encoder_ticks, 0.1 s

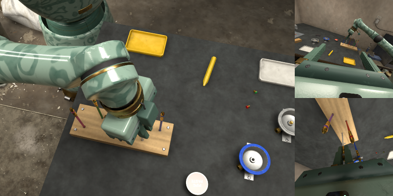R joints 126 20 -84 57 127 -110 44, 736 -149 113, 24 13 -96, -49 87 0, 7. L joints -47 72 100 141 141 -35 173, 455 259 241, 67 -74 -10, -74 -67 6, 110. Torso joints 105. Camera 861 -239 627, -32 24 -92, 60 80 0
3477,2280,1097,2696,3497,801,2544,7,1508,2872,3187,3653,3649,1645,4013,110,105

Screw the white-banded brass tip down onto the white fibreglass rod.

3525,2259,999,2715,3484,814,2925,4,1508,2872,3188,3654,3648,1645,4014,110,105
